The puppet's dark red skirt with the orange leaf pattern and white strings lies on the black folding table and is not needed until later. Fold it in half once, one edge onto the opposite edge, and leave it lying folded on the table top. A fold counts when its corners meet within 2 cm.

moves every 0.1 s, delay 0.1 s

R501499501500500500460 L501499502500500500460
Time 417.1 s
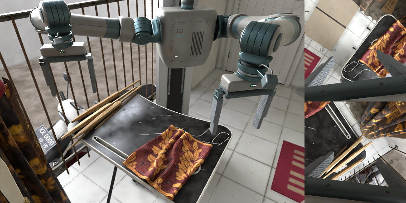C533 R432592407500600500401500483128e391545479 L563599364500600500401500483128e614543431

R507499496500502500460 L500499503500502500460
R515500489500504500460 L498499505500504500460
R528500478500508500460 L495500509500508500460
R541501467500512500460e525474461 L493501512500512500460
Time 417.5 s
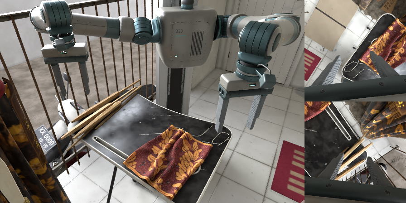C533 R434593405500600500401500486055e392544478 L562599364500600500401500486073e614543431

R551502458499515500478e533473451 L492501515500515500468
R556503454499516500500e540471447 L491501516500516500500
R558503453499516500500 L490500517500516501500
R558503453499517500500 L490500517500517501500
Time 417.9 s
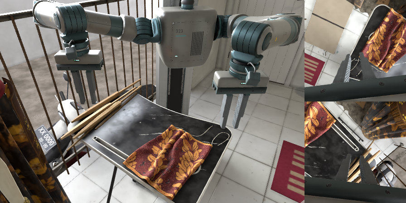C533 R450594391500600501400500502026e401535464 L559600369500600500400500502027e616543431

R558503453499517500500 L490501517500517501500
R558504452499517499500 L490501517500517500500
R558504452499517499500e557488451 L489502517500517500500
R558505452499517499500e560491453 L489502517500517500500
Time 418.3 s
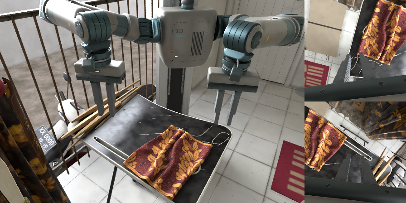C533 R468595376500600501402499521026e417527447 L556601374500600500402500521027e618544431

R558505453498517500500e563495455 L490502517500517500500
R558506453498517500500e566499457 L491502517500516500500
R557507453498517500500 L490502517501516500500
R557508453499517500500 L490503517501516500500
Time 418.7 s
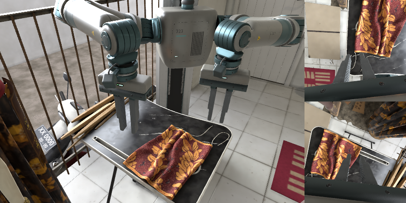C533 R487597360500600501408499540026e437525432 L552602379500600499408500539027e619544431

R555509454499516500500 L490504516500516500500
R553511456499515500500 L491505515500516501500
R545512463498513500500 L493505513500514501500
R533513473498511500500 L495505510500511500500e498503499
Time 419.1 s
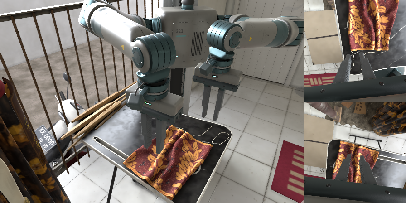C533 R504601345500600501417499555026e460529420 L549603383500600500417500556027e619545431

R520511484 L497503506500507500500e497502499
R510506493499504500500 Le498500500
hold
hold
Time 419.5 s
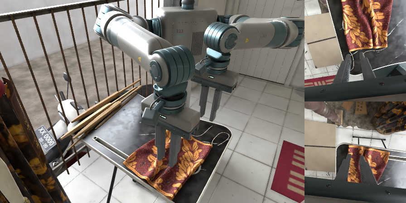C533 R511605339500600501421499562026e472534415 L548605385500600500421500562027e619546431

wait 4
R500498502 L501499502
R501497503 L502499503
hold
hold
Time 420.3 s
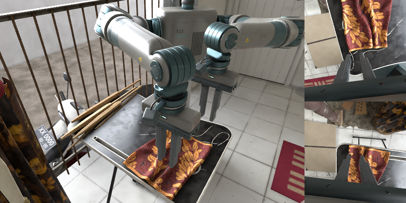C533 R511605339500600500422500562026e472534415 L548605385500600500421500562027e619545431

hold
L500499501
hold
R501500501 L501500501
R504508499 L504508498
R508519497e513512495 L508518494
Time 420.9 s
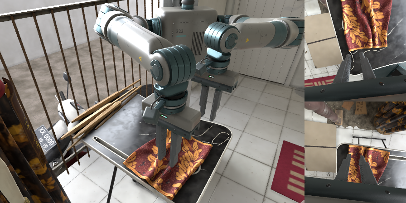C533 R511604339500600500422500562026e472534415 L548605385500600500422500562027e620545431

R511532495 L511531491
R513542494 L512541489500501500500
R512547495499501500500 L511548490
R510549496 L509549492
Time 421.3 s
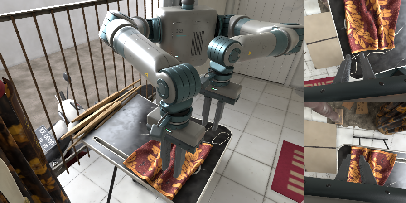C533 R514615337500600501422499562026e476538413 L551615382500600500422500562027e621551430

R507547498 L507547494
R505543499e511527494 L505544496e502526498
R504537500 L504537498
R503531501 L503530499
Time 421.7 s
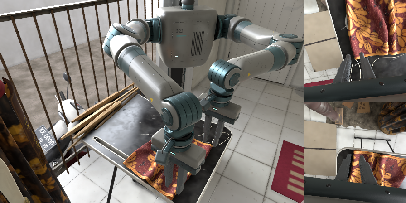C533 R516629336500600500422500563026e478547411 L553629380500600501422500563027e622560430

R501522501 L502523501
R500516501500501500500 L501516501
L501509501
hold
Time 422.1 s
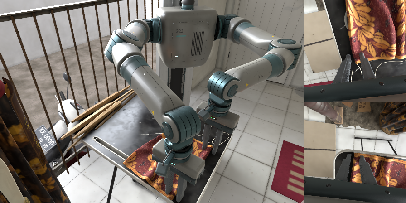C533 R517638335500600500422500563026e479552410 L554638379500600500422500563027e623565430

hold
hold
R499501502500500500496 L499502502500500500496
R498502504 L498502503
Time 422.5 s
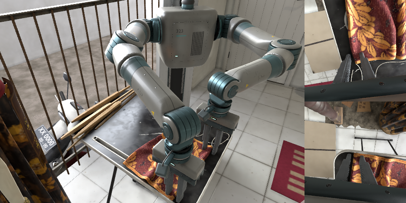C533 R517639335500600500423500563024e479553410 L554638379500600500422500563026e623566430

R497501504500500500496 L497502504500500500496
R497501504 L497502504
R497502504500500500496 L497502504500501500496
R497501504 L497502504
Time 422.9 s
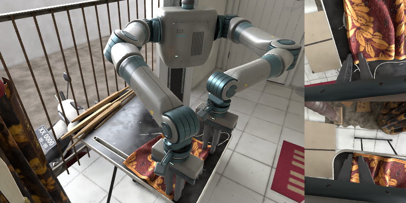C533 R516639336500600500423500563014e478552410 L553639380500600500422500563015e622566430

R497501504500499500496 L497502504500500500496
R497501504
R498502503500500500497 L498502503500500500497
hold
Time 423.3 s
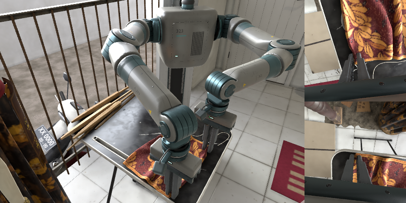C533 R515639337500600500422500563009e476552411 L552639381500600500422500563010e622566430

R499502502500500500497 L500502501500500500497
L500502501
hold
hold
R499494502 L499494502
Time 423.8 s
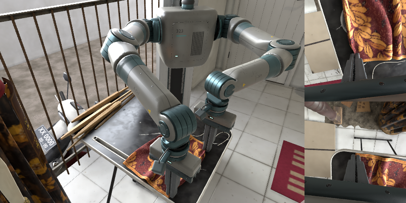C533 R515639337500600500422500563002e476551411 L552639381500600500422500563002e622566429

R498485503500501500506 L498486502500501500506
R496470505 L496471504
R493456508500502500500e494475505 L494458506499502500500e496476500
R489447512 L490449510499502500500e494470501
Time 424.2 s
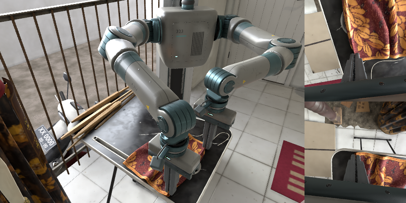C533 R514634338500600500423500564002e474549411 L551634381500600500423499563003e622564429

R484445516500502500500 L486447513500502500500
R475455524 L477454520501502500500
R467468531501502500500 L468466525501502500500
R460489536501502500500 L462487531500502500500
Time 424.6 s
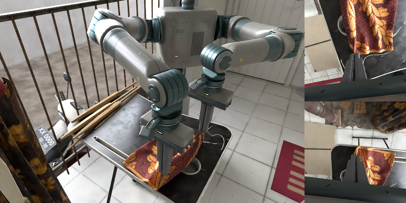C533 R508618343500600499424501565002e466537415 L545618386500600500424500565003e619554430

R458507538501502500500e445503518 L459505532500502500500
R459522537501502500500 L460522532500502500500
R462529535501502500500 L462531530500502500500
R467531531501502500500 L467532527500502500500e475517498
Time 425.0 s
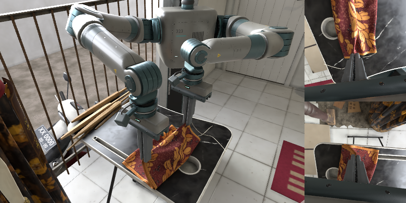C533 R496619353500600499425500567002e448535422 L534618395500600500425500567003e611554429

R472529527500502500500 L472530523500502501500
R479523521 L479524518500502501500
R485517516500501500500e482513507 L485517513
R491510510e490511503 L492510508
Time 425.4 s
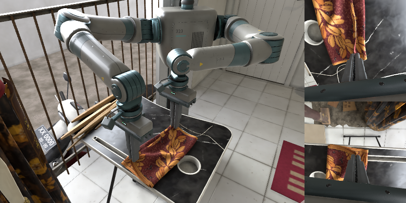C533 R485629363500600499427500568002e436539428 L523629403500600500427500568003e605559429

Re496509500
hold
hold
hold
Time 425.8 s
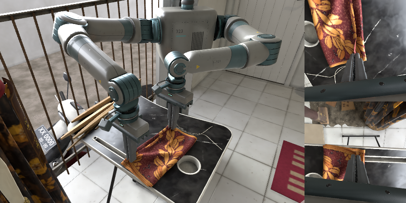C533 R484631364500600500427500568002e433541429 L521631404500600500427500569003e603561429

hold
R497504505 L496504505
R493509508 L491509510
R489513512 L488514513
R488513512 L487514514
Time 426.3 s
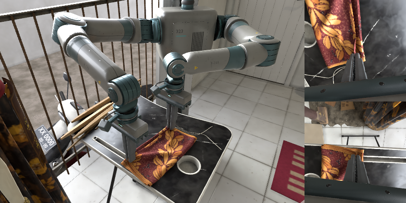C533 R482633366500600500427500568002e431542429 L520633405500600500427500569003e602561429

R492509509 L491510510
R496505505 L495505507
R499501503
hold
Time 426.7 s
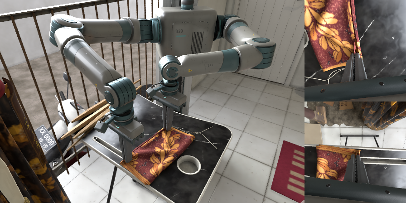C533 R480636368500600500427500568002e428544431 L517636408500600500427500569003e600564429

hold
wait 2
R497499501500500500522 L501499504500500500522
R493499501 L501499508
R489499502 L499499512
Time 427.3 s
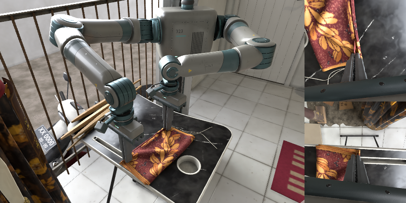C533 R479637368500600500427500568014e428544431 L517637408500600500427500569008e600564429

R488498505 L496499514
R488497508 L493498514
R489496510 L491496513
R490490509e488506508 L491490511
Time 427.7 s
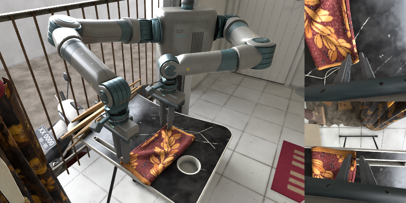C533 R476637369500600500427500568024e425544433 L516637412500600500427500569025e599564429

R492481508 L492482509
R495467506 L495468506e495478502
R499454503 L499454503e496472502
R503443500 L503443500e499466503
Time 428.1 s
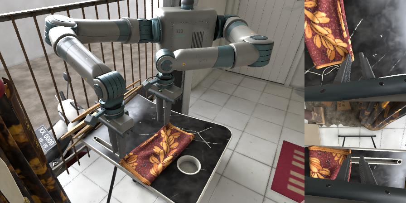C533 R473632371500600500427500568024e421544437 L513632415500600500427500569025e597561429

R505439497 L506439497
R507445495 L507445496
R507455495 L507456495
R506471497 L505472496
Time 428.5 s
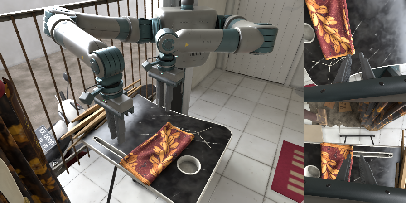C533 R474614371500600500427501569024e422537438 L514613414500600500427500569025e598550430

hold
hold
L501497501
hold
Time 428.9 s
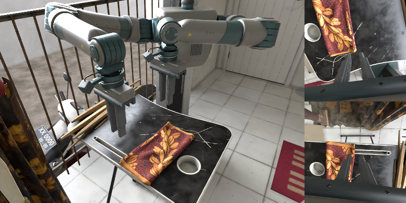C533 R475607369500600500427500568024e423535438 L515607413500600500427499569025e598546431

hold
hold
hold
R501499501
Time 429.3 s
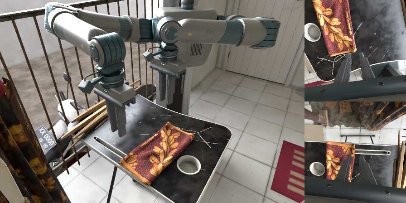C533 R475607369500600500427500568024e424535438 L515606413500600500427500569025e598546431

hold
hold
hold
hold
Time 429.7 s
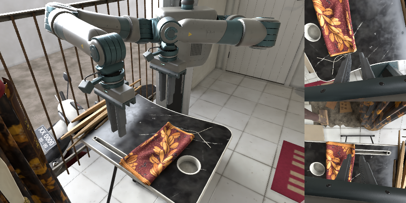C533 R475607369500600500427500568024e424535438 L515607413500600500427500569025e598546431

done
